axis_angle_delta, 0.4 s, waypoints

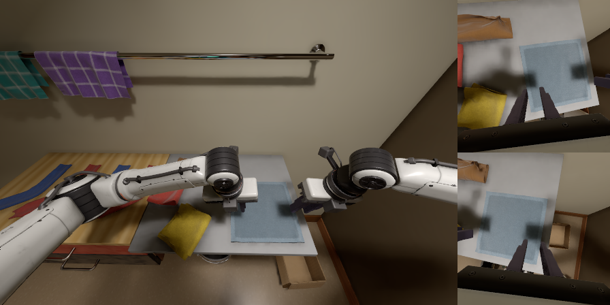R 398 -228 843, 21 13 -97, 2 -99 -13, 33. L 400 -23 844, 21 -13 -97, -4 -99 13, 32. Base. Head 0 42. Camera 153 0 1304, 74 0 -67, 0 -100 0

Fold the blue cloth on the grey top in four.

right position: 10.6 -0.3 -0.7; rotation: -0.41 0.91 -0.06 5.7; gripper: 3.0
left position: 10.7 -0.5 -0.8; rotation: 0.42 0.91 0.08 5.7
base: 0.0 0.0 0.0
